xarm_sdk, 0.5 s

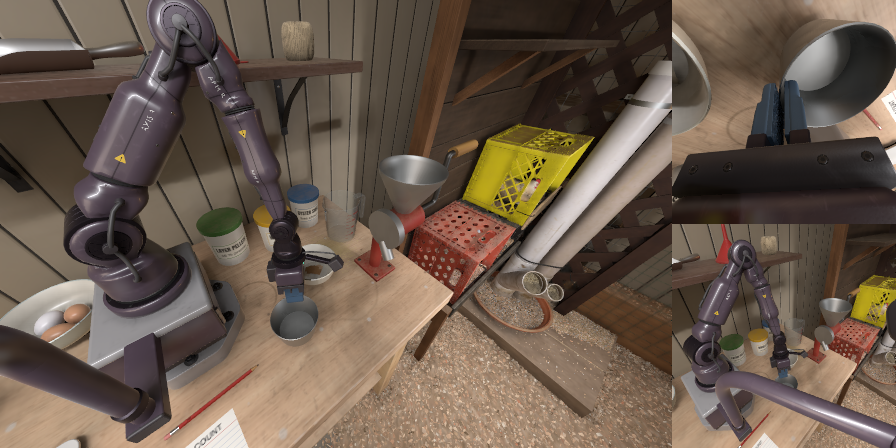R 227 -114 80, -9 -16 -98, -49 -85 19, 6. Camera 122 -412 537, 47 62 -63, 80 -60 0
arm.set_servo_cartesian([226.7, -114.3, 80.2, 169.1, -0.1, -30.0])
arm.set_gripper_position(55)

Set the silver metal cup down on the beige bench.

arm.set_servo_cartesian([225.6, -116.0, 61.0, 169.2, -0.1, -30.0])
arm.set_gripper_position(0)
